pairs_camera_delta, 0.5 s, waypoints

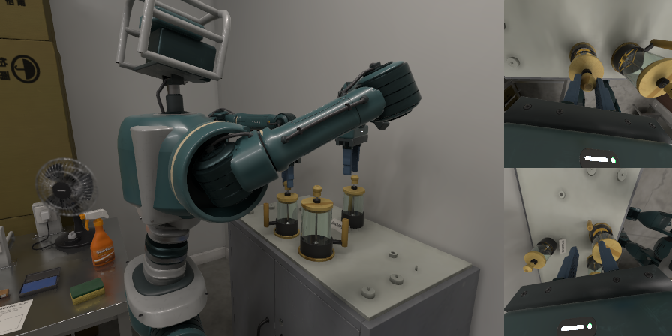R 281 3 841, 3 97 23, -65 20 -74, 37. L 124 53 1020, 5 99 13, 32 11 -94, 26. Base. Camera 487, -2 -97 -23

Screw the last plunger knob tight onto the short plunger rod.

R: position x=+0 y=+0 z=+0 | L: position x=+1 y=+1 z=-3 rotation rx=+1.5 ry=+40.3 rz=+4.5 grip=-26 | base forward=+0 left=+0 turn_left=+0.0
